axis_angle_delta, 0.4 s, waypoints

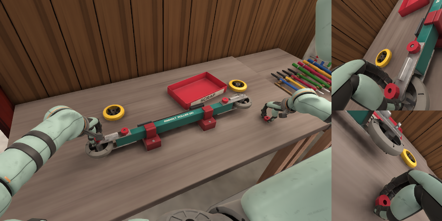R 423 -400 16, 0 0 -100, 100 -10 0, 18, tips 13 24 104, 19 54 105, 3 56 105. L 532 324 109, 0 0 -100, -90 43 0, 32, tips 12 -17 105, 18 -61 105, 3 -61 105. Base. Camera 39 285 636, 67 -31 -67, -41 -91 1

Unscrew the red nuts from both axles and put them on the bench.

right position: 0.0 0.0 -0.2; rotation: -0.54 0.52 0.66 0.2; gripper: 0.3; thumb: 0.1 1.6 -0.5; index: -0.1 -0.9 -0.3; middle: 0.1 -0.7 -0.2
left position: 0.0 0.0 0.0; rotation: 0.05 0.90 0.42 0.2; gripper: 2.4; thumb: 0.0 -0.5 0.0; index: 0.0 0.4 0.0; middle: 0.0 0.4 0.0
base: 0.0 0.0 0.0
